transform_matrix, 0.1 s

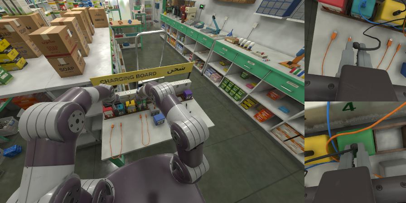R 613 -100 133, 51 0 -86, 1 -100 0, 11. L 513 97 234, 36 3 -93, 7 -100 -1, 10. Base. Camera 18 -22 774, 64 -19 -74, -29 -96 0
right matrix: 0.858 0.010 0.513 0.613 0.011 -1.000 0.002 -0.100 0.513 0.004 -0.858 0.133; gripper: 0.011
left matrix: 0.928 0.075 0.365 0.513 0.067 -0.997 0.034 0.097 0.366 -0.007 -0.930 0.234; gripper: 0.010
base: 0.000 0.000 0.000

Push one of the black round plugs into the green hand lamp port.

right matrix: 0.860 0.011 0.510 0.613 0.012 -1.000 0.001 -0.100 0.510 0.005 -0.860 0.127; gripper: 0.000
left gripper: 0.000
